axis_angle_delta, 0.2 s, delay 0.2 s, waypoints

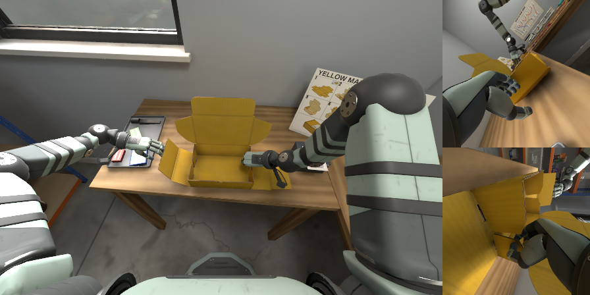R 511 -117 50, 59 -3 -80, 6 100 0, 0, tips 15 32 90, 16 44 92, 5 38 53, -8 36 47. L 508 258 86, 1 -44 -90, 2 90 -44, 44, tips 12 -11 104, 18 -67 105, 3 -67 106, -11 -68 102. Base. Head 0 52. Camera 130 2 623, 62 0 -79, 0 -100 0

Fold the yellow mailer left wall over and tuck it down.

right position: 0.0 0.0 -0.1; rotation: 0.99 0.08 0.10 0.5; thumb: 0.2 1.6 -1.0; index: 0.4 -1.7 -1.5; middle: 0.0 0.0 0.0; ring: 0.0 0.0 0.0
left position: -0.2 -7.3 1.8; rotation: -1.00 0.02 0.00 3.1; gripper: 4.9; thumb: 0.0 0.2 0.0; index: 0.0 -0.2 0.0; middle: 0.0 -0.4 0.0; ring: 0.0 -0.2 0.0
head: 0.3 0.0
